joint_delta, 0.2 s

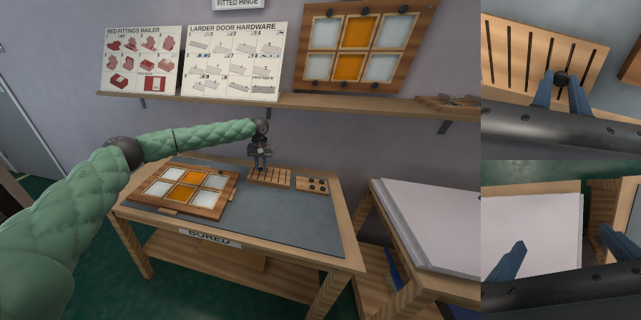R joints -59 85 81 126 101 -109 34, 485 -559 286, 0 0 -100, 0 100 0, 110. L joints 84 23 -87 84 88 -86 51, 859 -18 73, -2 -10 -100, 16 98 -10, 23. Torso joints 445. Base. Head 6 32. Camera 149 5 566, 84 9 -54, 10 -99 0

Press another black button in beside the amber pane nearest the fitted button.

R501501501499501498500500 L498548505517514507469477 T498 B500500500
